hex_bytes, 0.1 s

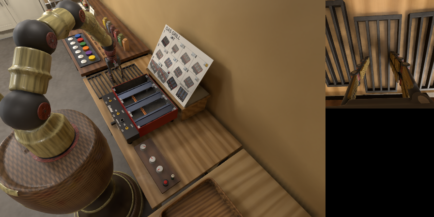R -344 924 1037, 0 100 1, -84 0 -54, 61. Base. Camera 946, 0 78 62, 100 0 0

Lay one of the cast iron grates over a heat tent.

7FE7FE7B38008008009CA800800800
